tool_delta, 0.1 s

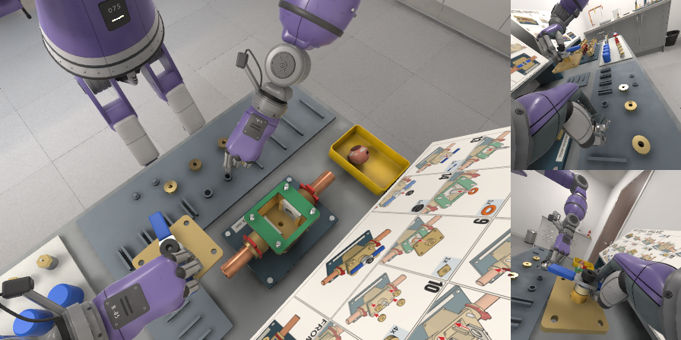R -109 462 86, 30 89 36, 81 -43 39, 0, tips 16 45 121, 24 52 124, 5 41 119, -11 43 56. L -52 549 323, -23 97 6, 42 4 91, 24, tips 15 -20 124, 14 -72 125, 6 -45 63, -10 -43 56. Base. Camera 605, -2 88 48, 100 2 0

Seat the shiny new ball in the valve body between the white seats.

R501501497500501500500t500527486i493479488m499492494r500501501 L503497498497485510484t502478495i503520495m500500500r500500500 B500500500
